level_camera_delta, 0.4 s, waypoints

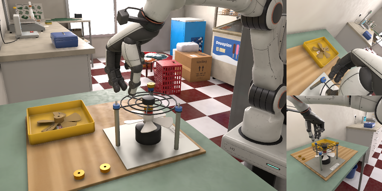R -48 241 663, 2 100 2, -67 0 74, 29, tips 21 41 176, 34 92 178, 9 92 178, -14 57 93, -30 56 84. Base. Camera 1272, 0 37 93, 100 0 0

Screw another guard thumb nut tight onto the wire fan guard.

R466514431497434501500t500500500i500500500m500501499r500500500l501500500 B500500500
